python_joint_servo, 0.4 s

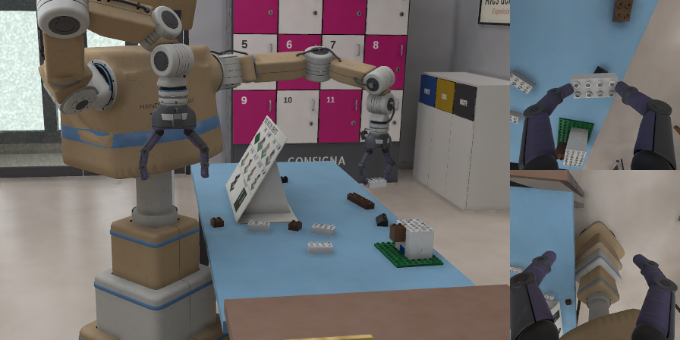R joints 139 35 -115 127 -70 32 -47, 309 -240 296, 0 0 -100, -69 -73 0, 110, tips 0 -63 146, 0 63 146. L joints 102 56 -117 60 -77 14 -23, 406 551 133, 0 0 -100, 46 89 0, 56, tips 0 36 146, 0 -37 146. Torso joints 482. Base. Camera 1201 -1184 629, -57 79 -24, 81 59 1
right.servo_j([2.429, 0.612, -2.012, 2.225, -1.217, 0.566, -0.820])
right.gripper.move(0.110)
right.move_thumb(0.000, -0.063, 0.146)
right.move_index(0.000, 0.063, 0.146)
left.servo_j([1.784, 0.982, -2.050, 1.053, -1.340, 0.247, -0.408])
left.gripper.move(0.056)
left.move_thumb(0.000, 0.036, 0.146)
left.move_index(0.000, -0.037, 0.146)
torso.move(0.482)
base.move(0.000, 0.000, 0.000)

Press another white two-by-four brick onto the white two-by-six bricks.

right.servo_j([2.425, 0.617, -2.019, 2.216, -1.219, 0.563, -0.836])
left.servo_j([1.783, 0.973, -2.051, 1.048, -1.342, 0.248, -0.406])
left.gripper.move(0.042)
left.move_thumb(0.000, 0.000, 0.133)
left.move_index(0.000, 0.014, 0.124)
base.move(0.011, -0.008, -0.036)
